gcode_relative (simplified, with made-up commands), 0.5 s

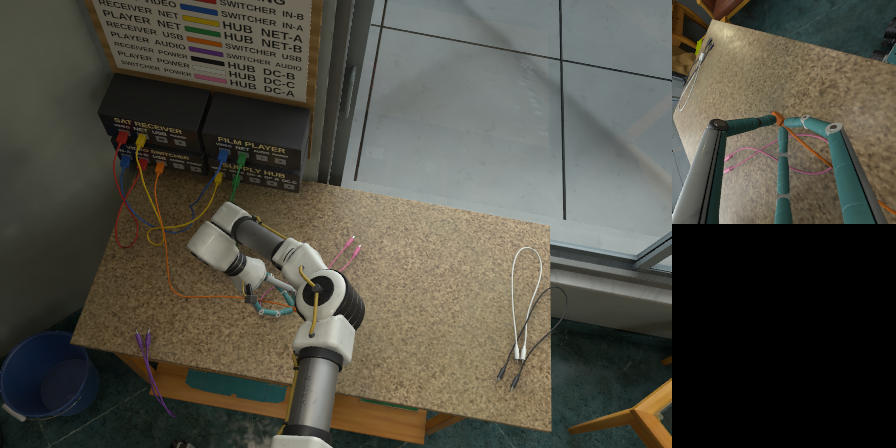R 527 -155 78, -13 -62 -77, 3 78 -63, 10, tips 0 -20 200, 7 3 200, -7 3 200. Base. Camera 99 -202 1419, 45 -3 -89, 11 -99 8

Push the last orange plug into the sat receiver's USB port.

G91 G1 X10.1 Y26.1 Z26.3 A16.9 B5.2 C9.9 S10.1
